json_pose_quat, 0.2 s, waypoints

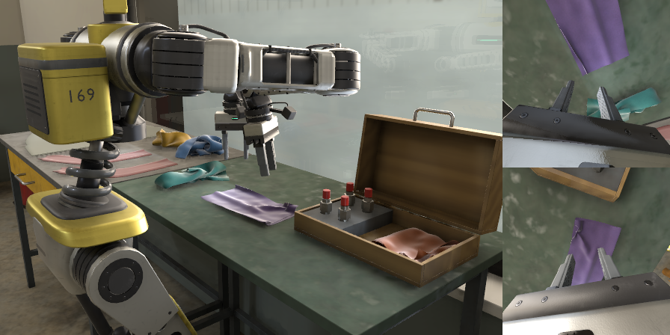R 389 -31 875, 9 -14 -99, -86 -51 0, 44. L 431 160 864, -2 -1 -100, -78 62 0, 44. Base. Camera -343 -896 1207, 59 76 -28, 78 -62 -1
{"right": {"position": [0.389, -0.031, 0.875], "rotation": [0.039, 0.864, -0.496, 0.073], "gripper": 0.044}, "left": {"position": [0.431, 0.160, 0.864], "rotation": [0.010, 0.436, -0.900, 0.003], "gripper": 0.044}, "base": [0.000, 0.000, 0.000]}

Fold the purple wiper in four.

{"right": {"position": [0.381, -0.015, 0.872], "rotation": [0.038, 0.892, -0.442, 0.093]}, "left": {"position": [0.430, 0.159, 0.860], "rotation": [0.026, 0.388, -0.921, 0.005]}}
